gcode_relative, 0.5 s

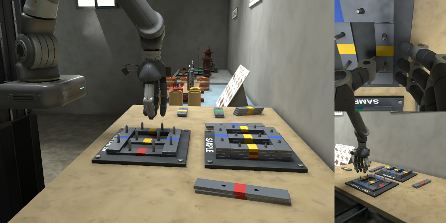R 454 8 92, 1 0 -100, 4 100 0, 22, tips 0 -23 176, 30 21 178, 0 21 178, -30 20 178. Base. Camera 633 -977 334, -13 96 -24, 99 13 -1

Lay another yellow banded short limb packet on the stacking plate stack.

G91 G1 X27.1 Y108.9 Z3.0 A-0.2 B0.2 C-28.5 S21.7
